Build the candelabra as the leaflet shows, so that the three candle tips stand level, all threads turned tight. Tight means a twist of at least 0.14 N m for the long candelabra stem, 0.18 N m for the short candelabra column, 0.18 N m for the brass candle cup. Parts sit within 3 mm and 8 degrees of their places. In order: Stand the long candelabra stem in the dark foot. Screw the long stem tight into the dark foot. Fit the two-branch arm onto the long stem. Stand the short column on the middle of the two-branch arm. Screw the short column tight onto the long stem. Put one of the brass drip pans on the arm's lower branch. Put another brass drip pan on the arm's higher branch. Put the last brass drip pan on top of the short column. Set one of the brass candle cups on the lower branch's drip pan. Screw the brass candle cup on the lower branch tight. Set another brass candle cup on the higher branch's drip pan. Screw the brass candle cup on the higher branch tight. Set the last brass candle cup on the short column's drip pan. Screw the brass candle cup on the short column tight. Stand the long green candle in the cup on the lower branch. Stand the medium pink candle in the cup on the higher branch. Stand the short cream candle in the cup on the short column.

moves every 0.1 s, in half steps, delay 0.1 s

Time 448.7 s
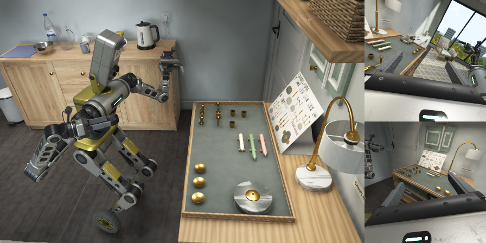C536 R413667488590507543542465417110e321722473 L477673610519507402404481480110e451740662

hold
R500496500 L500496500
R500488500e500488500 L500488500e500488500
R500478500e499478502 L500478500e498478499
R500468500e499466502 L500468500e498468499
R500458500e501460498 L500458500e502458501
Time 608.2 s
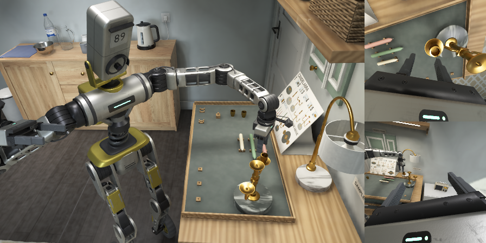C536 R404618403600507494497465407110e316672434 L573696473500600500445500417050e540641537

L487498610
L486500612
L487500610
L487500610
L487502610502498501500
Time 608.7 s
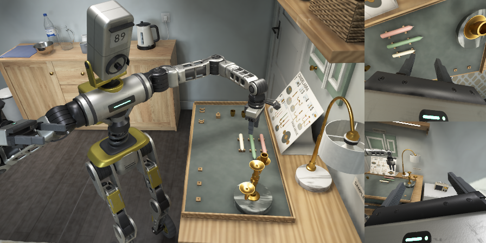C536 R404618403600507494497465407110e316672434 L570695502500600500444500417050e531642563

L486502612506488496500
L488500613513474490500
Re501500498 L491502616521458483500e449508558
L493506617527444477500
L494512615528438471500
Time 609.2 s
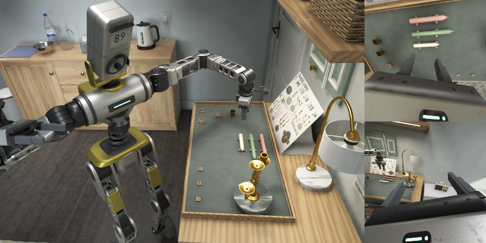C536 R404618403600507494497465407110e316672434 L567696532510598515472517406050e517643581

L493518617526438465500
L492524614521440461500
L491530612517440461500e448498539
L491538605507442464500e445502535
Re502502496 L490544603496444468500e443506532
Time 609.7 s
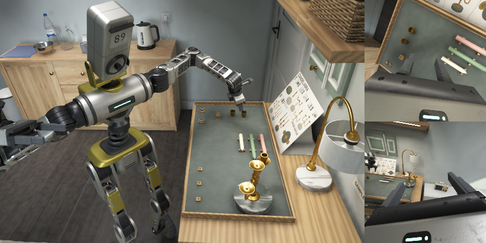C536 R404618403600507494497465407110e316672434 L565702560524588540528533410050e506642590

Re502500501 L489550600489444471500e442508529
L489554596486444472500e447510523
L491562590483444473500e453514519
L494566585483448473500e462524512
L498570571487458479500e478526506
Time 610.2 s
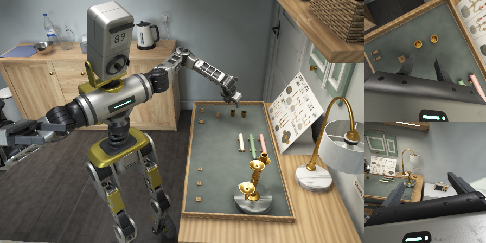C536 R404618403600507494497465407110e317672433 L562716585526587543575510435050e491645597

L500570555493472486500e496520500
L503556534497486492500e503518497
L502536516
L502516505
hold
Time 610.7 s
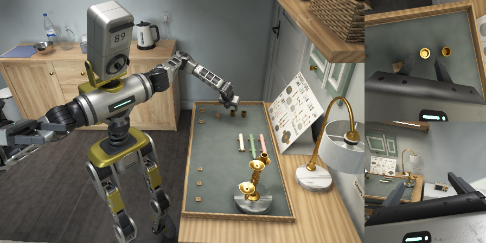C536 R404618403600507494497465407110e317672434 L563731596526586543586499449050e490650597

L501500498
hold
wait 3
L500510504
L504520511499500502500
L510534517
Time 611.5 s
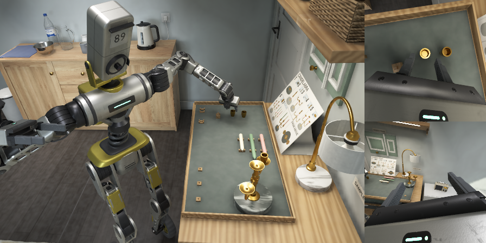C536 R404618403600507494497465407110e317672434 L563732596526586543586500449050e491650597

L510544522
L509538519
L507526514e511512494
L504512506
hold
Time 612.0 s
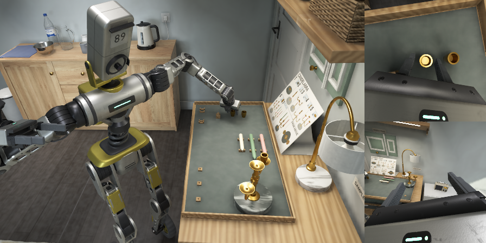C536 R404618403600507494497465407110e317672434 L565741601525587543586500449050e494653595

hold
L500500500500500500460
L500500500500500500460
L500500500500500500460
L500500500500500500490
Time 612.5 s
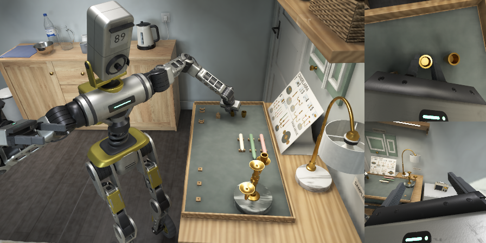C536 R404618403600507494497465407110e317672434 L565741601525587543586500449029e495653595

L500500500500500500490
L500500500500500500490
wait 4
L500486500
L500468496
L498442484498496499500
L496420468494490498500e476486511
L495406456489482495500e474492510
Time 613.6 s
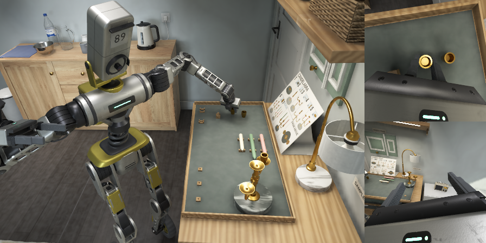C536 R404618403600507494497465407110e317672433 L565732598525587542587499451029e491649597

L496400448483472493500e477500508
L496402439478462490500e493504501
L495408430474452489500e505506498
L495414421472446488500e516512494
L494418414470442489500e526514490
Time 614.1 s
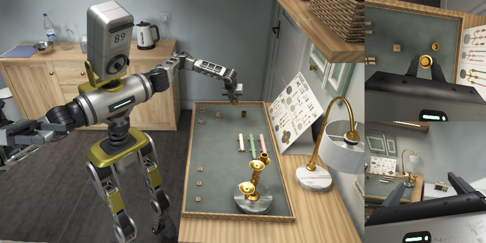C536 R404618403600507494497465407110e317672434 L563707583520592533597485482029e489651597

L494424408471440492500e539512484
L492432403472440494500e550496480
L493440396474440495500e555474478
L492448394473440497500e553458477
L491456389474440500500e556464472
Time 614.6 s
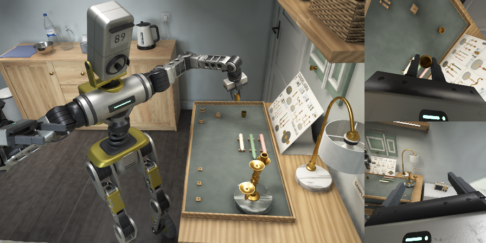C536 R404618403600507494497465407110e317672433 L561688557513597518590481539029e501647592

L491464385475438502500
L492470383477438503500
L490476382476438505500
L490482382478436506500
L491488380479436508500
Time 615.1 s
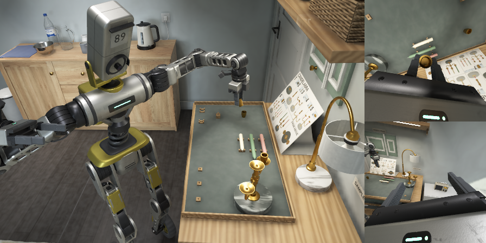C536 R404618403600507494497465407110e317672434 L559680527505600502555496584029e517643581

L491494380480438511500
L491496380481438514500
L491498380483438514500
L489500380482438516500
L489500380483438519500
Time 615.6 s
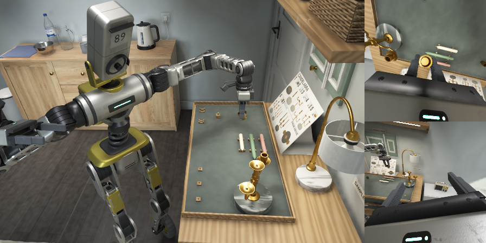C536 R404618403600507494497465407110e317672434 L556679495497599486500514599029e530640565

L491500380485438520500
L491502380486440522500e530492430
L491502380487440525500e526492431
L493502381487440525500e523490423
L491506380488442528500
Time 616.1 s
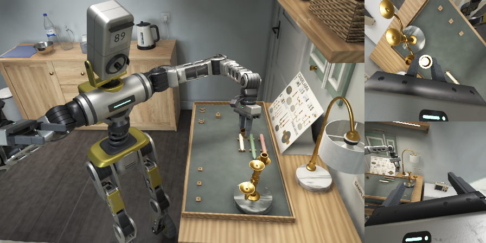C536 R404618403600507494497465407110e317672434 L553679463489595470445519581029e538638545

L493506381490442528500
L492510383492446529500
L491518385493454527500
L492526388492462523500
L492538398495472515500
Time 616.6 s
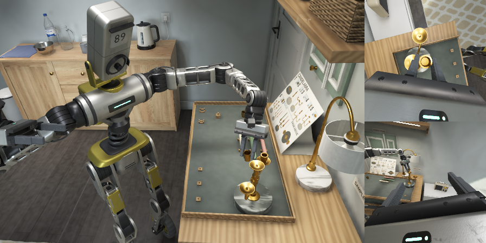C536 R404618403600507494497465407110e317672434 L551683432482588457411505546029e540640522

L493546416498482510500
L494540447
L498528475
L500516491
L502508496
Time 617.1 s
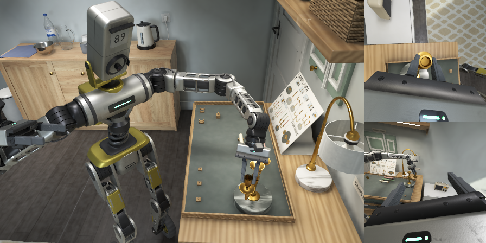C536 R404618403600507494497465407110e317672434 L549692416482587453407499536029e539644510

hold
L500500500
L500500500
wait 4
L499502502
L499504502
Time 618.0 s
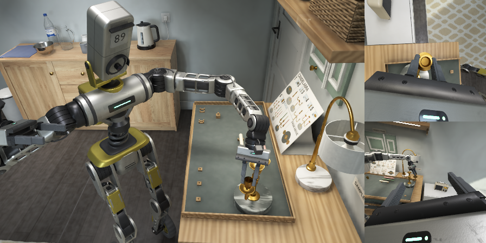C536 R404618403600507494497465407110e317672434 L549693415482587453407500536029e539645510

L499506502e500496504
L499508502e500496504
L499508502
L500510500
L500510500
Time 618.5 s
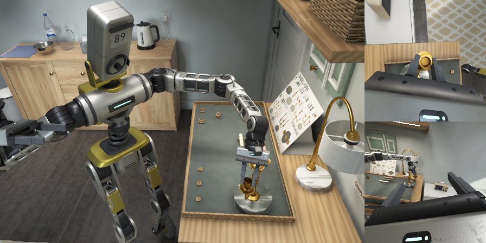C536 R404618403600507494497465407110e317672434 L548694416482587453407500536029e539645511

L500510500500498500500
L500506500
hold
hold
L500500500
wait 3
L500500500500500500512
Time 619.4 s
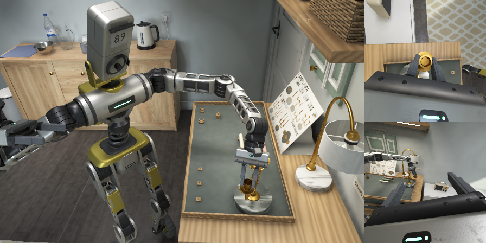C536 R404618403600507494497465407110e317672434 L548696415482587453406500535029e539645511

hold
hold
L502504501510500498500
L501506503523500492500
L498508504542502483500
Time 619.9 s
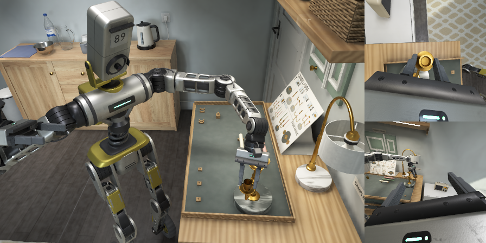C536 R404618403600507494497465407110e317672434 L549696416483588455406500535041e538645510

L500506504561502476500
L503502503558500477500
L503500503542498483500
L502500505524498491500
hold
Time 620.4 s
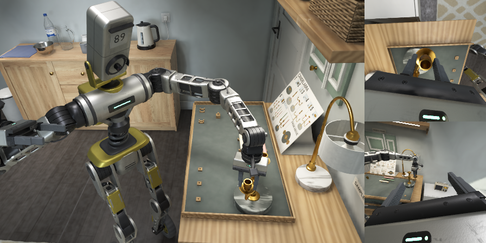C536 R404618403600507494497465407110e317672434 L549697417499600498406500535041e528638486

hold
hold
L500502500500502500460
L500502500500508500500
L500500500500546500500
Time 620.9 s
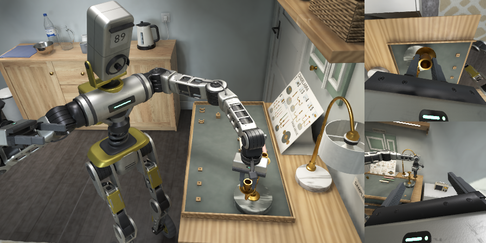C536 R404618403600507494497465407110e317672434 L549697417500600500407500537029e528638486

L499502502500588500500e501496503
L499502502500610500500
L499502502500614500500
L500502500500616500500
L500502500500616500500
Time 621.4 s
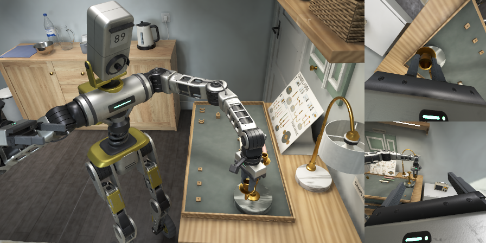C536 R404618403600507494497465407110e317672434 L549697417500600500474500597029e528639486

L500502500500614500500e499498502
L499502502501614498500
L499502502501616498500
L501502503500616500500
L501502503500614500500
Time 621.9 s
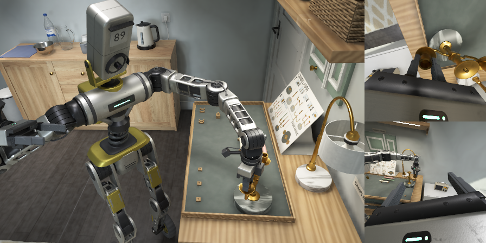C536 R404618403600507494497465407110e317672434 L549697417500600500571500570029e528640486

Re498500499 L501502503501614498500e501498503
L501502503501614498500
L503502503500616500500
L503502503500616500500
Re498500499 L503502503499614497500e504498506
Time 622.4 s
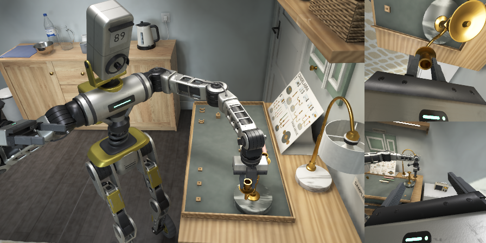C536 R404618403600507494497465407110e316672434 L549697417499600500596501474029e528640486

L503502503499614497500
L505502504498614499500
L505502504498614499500
L506502502499614497500e502498505
L506502502498614499500
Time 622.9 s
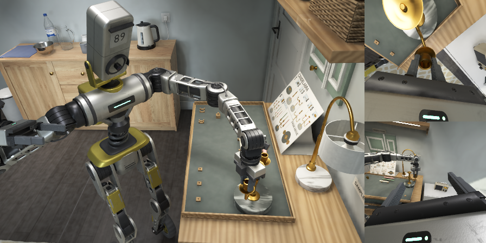C536 R404618403600507494497465407110e316672434 L548697417500600500526500403029e528640486

L506502502498614499500
L506502502498614499500
L506502501498608499512e501498503
L504502500498568499500
L504502500498526499500
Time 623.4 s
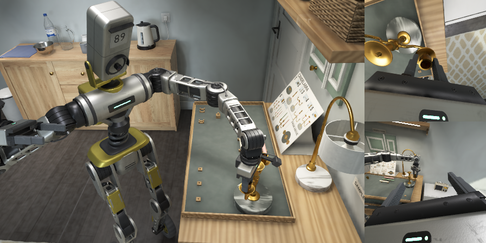C536 R404618403600507494497465407110e316672434 L549698417500600500441500419041e528641486

L500500500
L498498499500494500500
L498498499500462500500
L500500500500428500500
L502500501499404502500
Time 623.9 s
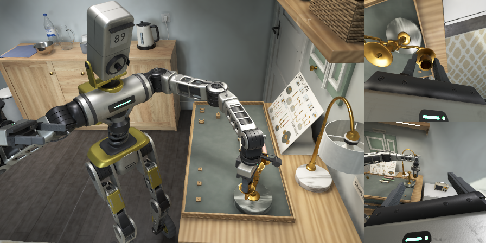C536 R404618403600507494497465407110e316672434 L549698417500600500460500408041e528641486

L502500501499392502500e500496500
L500500500500386500500
L498500499500386500500
L500500500500386500500
L500500500500384500500e499494497
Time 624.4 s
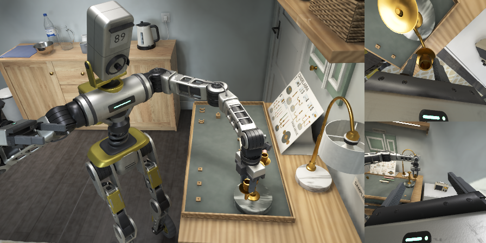C536 R404618403600507494497465407110e316672434 L549698417500600500557500418041e529641486

L500500500500384500500
L500500500499386502500
L500500500499386502500
L500500500500386500500e499494497
L500500500500386500500
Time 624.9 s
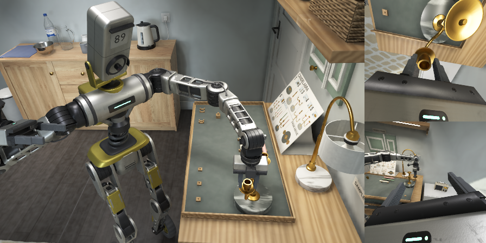C536 R404618403600507494497465407110e316672434 L549698417500600500600500508041e528640486

L500500500499386502500
L500500500499384502500
L500500500500384500500e499494497
L500500500500386500500
L500500500499386502500
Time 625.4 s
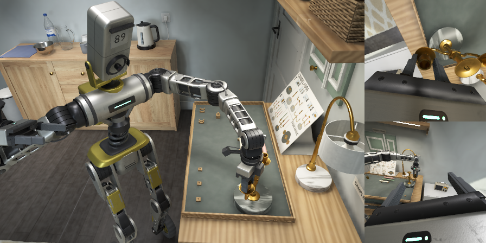C536 R404618403600507494497465407110e316672434 L549698417500600500543500590041e528639486

L500500500499384502500
L500500500500384500500e500498500
L500500500500386500500
L500500500500386500500e499496497
L500502500499386502500
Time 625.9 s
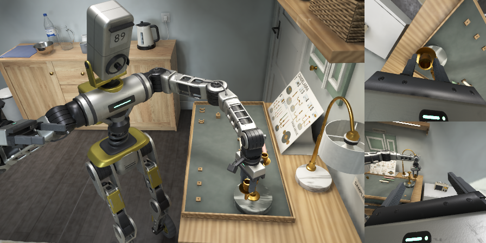C536 R404618403600507494497465407110e316672434 L549698417500600500443500582041e528639486

L500500500500388500500
L500498500500396500500e499492497
L500500500500410500500
L500500500500444500500
hold
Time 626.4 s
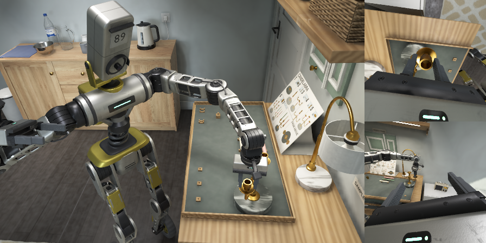C536 R404618403600507494497465407110e316672434 L549698417500600500401500513041e528638486

L500500500
hold
L500500500500500500460
L498500499
L500498500500508500500
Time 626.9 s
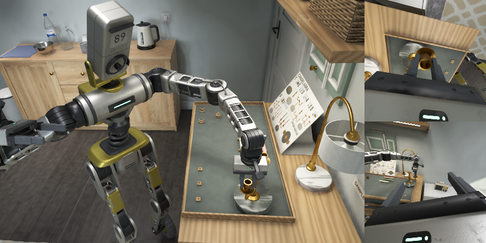C536 R404618403600507494497465407110e316672434 L549698417500600500401500512029e528638486

L498498499500548500500
L498498499500588500500
L498498499500610500500e499498502
L498498499500614500500
L498498499500616500500
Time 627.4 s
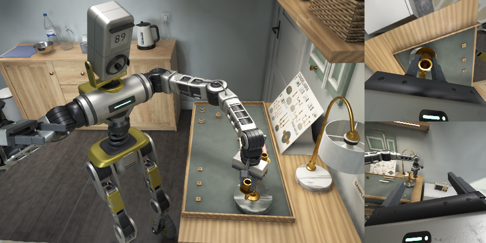C536 R404618403600507494497465407110e316672434 L549698417500600500435500576029e528638486

L498498499500616500500
L498498499500614500500e499498502
L498498499500614500500
L500498500500616500500
L500498500500616500500
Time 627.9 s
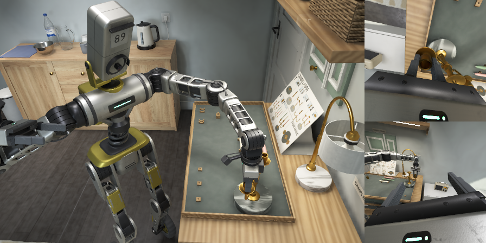C536 R404618403600507494497465407110e316672434 L549698417500600500534500594029e528639486

L499500502498614499500e504498502
L499500502498614499500
L499500502500614500500
L499500502501616498500
L501500503501616498500
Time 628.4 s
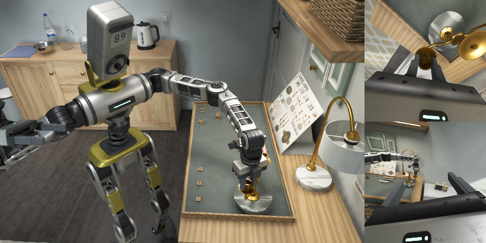C536 R404618403600507494497465407110e316672434 L549698417500600500598500518029e528640486

L501500503500614500500e500496500
L501500503500614500500
L502500501499614497500
L504500502499614497500
L504500502499614497500
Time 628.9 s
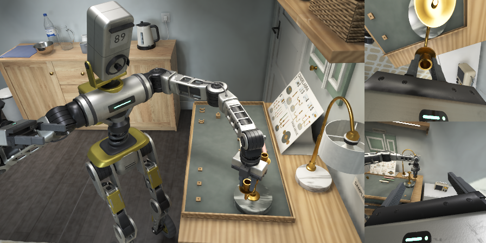C536 R404618403600507494497465407110e316672434 L548698417500600500565500424029e528641486

L504500502499616497500e502496505
L504500502499616497500
L504500500499614497500
L504500500498614499500
L504500500498614499500e500498504
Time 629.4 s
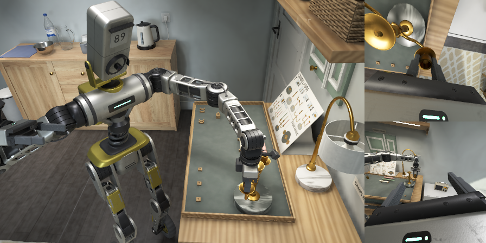C536 R404618403600507494497465407110e316672434 L548698417499600500467500406029e528641486

L503500499498606499512
L503500499498568499500
L503500499498528499500
hold
L500500500500492500500
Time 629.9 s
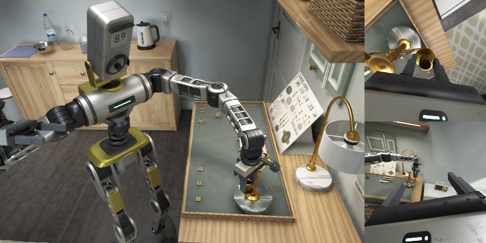C536 R404618403600507494497465407110e316672434 L549698417500600500424500435041e528641486

L500500500500452500500
L500500500500410500500
L500500500500390500500e499496502
L498500499499386502500
L498500499499386502500
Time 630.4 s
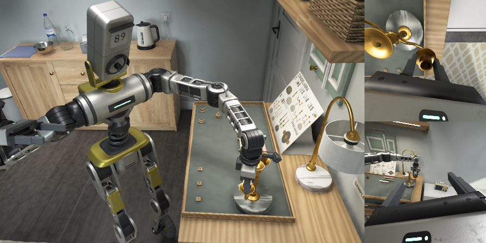C536 R404618403600507494497465407110e316672434 L549698417500600499488499401041e528641486

L500500500500386500500e499494497
L502500501500386500500
L500498500500384500500
L500500500499384502500
L500500500499386502500e500498500
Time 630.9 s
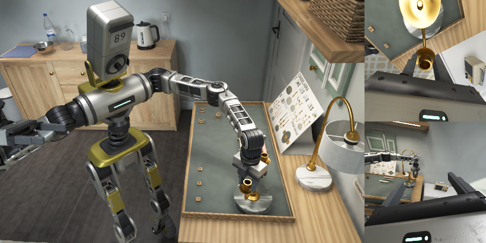C536 R404618403600507494497465407110e316672434 L549698417500600499580499440041e529641486

L500500500501386503500
L500500500502386501500
L500500500500384500500e499494502
L500500500500384500500
L500498500499386502500
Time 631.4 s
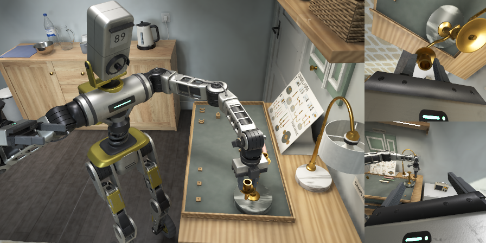C536 R404618403600507494497465407110e316672434 L549698417500600500592500540041e528640486

L498500499499386502500
L500502500500386500500e500498500
L500502500500386500500
L500500500500386500500
L499500502499384502500e501494503
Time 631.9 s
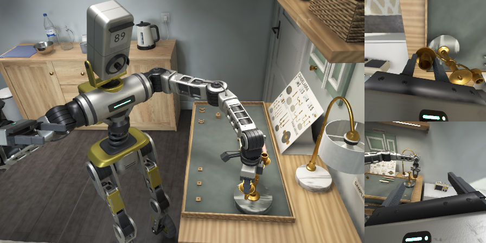C536 R404618403600507494497465407110e316672434 L549698417500600500512500599041e528640486

L500500500499384502500
L500498500500386500500
L500498500500386500500
L500500500500386500500e499494502
L500500500499386502500
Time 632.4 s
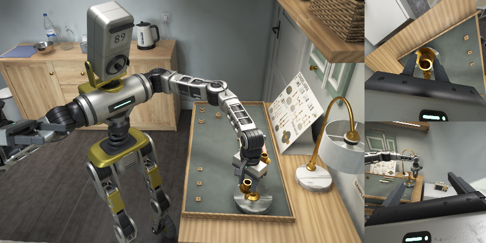C536 R404618403600507494497465407110e316672434 L549698417500600500420500560041e528639486

L500500500499392502500
L500502500500430500500
hold
hold
hold
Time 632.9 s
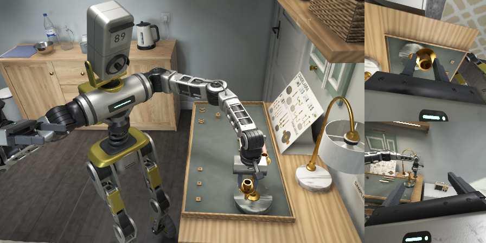C536 R404618403600507494497465407110e316672434 L549698417500600500401500513041e528639486

L500498500500500500460
L502498501500508500500
L500500500500546500500
L500500500500588500500e500500496
L502500501500610500500
L500500500500614500500
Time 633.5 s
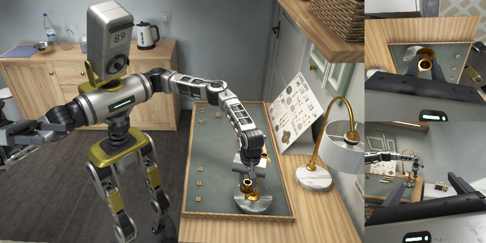C536 R404618403600507494497465407110e316672434 L549698417500600500415500553029e528639486

L500500500500616500500e499498497
L500500500501616498500
L500500500501614498500
L502500501501614498500
L502500501500616500500
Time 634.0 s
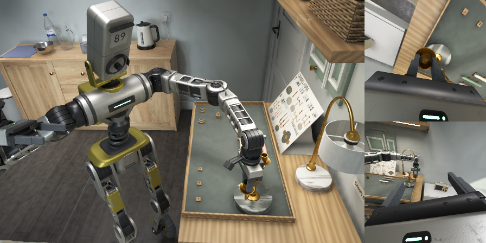C536 R404618403600507494497465407110e316672434 L549698417500600500503500600029e528640486

L502500501501616498500e499498497
L500500500501614498500
L500500500501614498500
L500500500501616498500
L502500501501616498500e499498502
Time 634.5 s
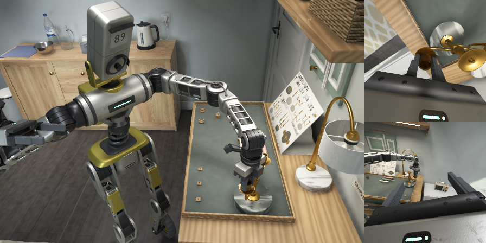C536 R404618403600507494497465407110e316672434 L549698417499600500588501548029e528640486

Re502504496 L502500501498614499500
L502500501498614499500
L502500501499616497500e502498501
L502500501499616497500
L502500501499614497500
